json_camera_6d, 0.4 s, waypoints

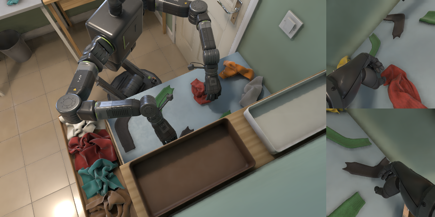R 25 130 963, 3 40 92, 66 68 -31, 30, tips 15 24 124, 21 70 125, 4 69 125, -12 70 122, -27 72 109. L 239 -72 1100, 3 40 92, -19 -90 40, 20, tips 14 -29 124, 22 -65 126, 4 -63 125, -13 -64 121, -28 -66 110. Base. Camera 1043, -3 -40 -92
{"right": {"position": [0.025, 0.130, 0.963], "rotation": [0.751, -0.613, 0.245, 0.659, 0.683, -0.314], "gripper": 0.030, "thumb": [0.015, 0.024, 0.124], "index": [0.021, 0.070, 0.125], "middle": [0.004, 0.069, 0.125], "ring": [-0.012, 0.070, 0.122], "little": [-0.027, 0.072, 0.109]}, "left": {"position": [0.239, -0.072, 1.100], "rotation": [-0.981, 0.187, -0.050, -0.192, -0.898, 0.395], "gripper": 0.020, "thumb": [0.014, -0.029, 0.124], "index": [0.022, -0.065, 0.126], "middle": [0.004, -0.063, 0.125], "ring": [-0.013, -0.064, 0.121], "little": [-0.028, -0.066, 0.110]}, "base": [0.000, 0.000, 0.000]}

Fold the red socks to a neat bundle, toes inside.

{"right": {"position": [0.025, 0.129, 0.963], "rotation": [0.751, -0.613, 0.245, 0.659, 0.683, -0.315], "gripper": 0.030, "thumb": [0.015, 0.024, 0.125], "index": [0.021, 0.070, 0.125], "middle": [0.004, 0.069, 0.125], "ring": [-0.012, 0.070, 0.122], "little": [-0.027, 0.072, 0.109]}, "left": {"position": [0.242, -0.058, 1.134], "rotation": [-0.981, 0.189, -0.048, -0.193, -0.899, 0.394], "gripper": 0.019, "thumb": [0.015, -0.030, 0.125], "index": [0.021, -0.063, 0.125], "middle": [0.004, -0.063, 0.125], "ring": [-0.013, -0.064, 0.121], "little": [-0.028, -0.066, 0.109]}, "base": [0.000, 0.000, 0.000]}
